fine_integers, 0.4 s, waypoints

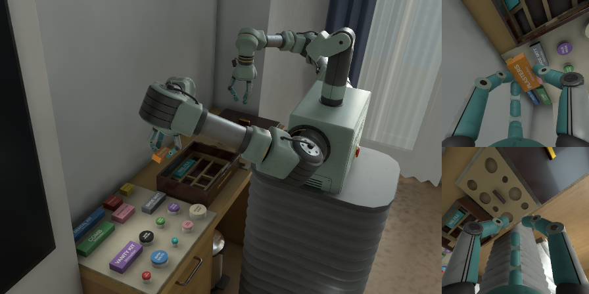R 419 -338 227, 0 0 -100, -94 -34 0, 26, tips 0 -21 147, 18 10 147, -18 10 147. L 528 108 205, 32 1 -95, -95 0 -32, 27, tips 0 40 147, 10 -6 147, -10 -6 146. Base. Camera -150 1165 985, 34 -78 -52, -90 -42 5
41907,-33786,22747,-25704,18004,-41,2587,0,-2126,14675,1807,1026,14682,-1804,1027,14682,52815,10838,20450,-20338,20392,-3261,2653,0,4014,14666,993,-639,14685,-1031,-586,14623,0,0,0

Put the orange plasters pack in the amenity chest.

41913,-33814,22732,-25697,18001,-32,2618,0,-2180,14692,1841,1034,14694,-1838,1037,14694,52302,4206,11765,-19261,19415,-5003,2443,0,3944,14648,953,-593,14669,-969,-529,14644,-1,4,2
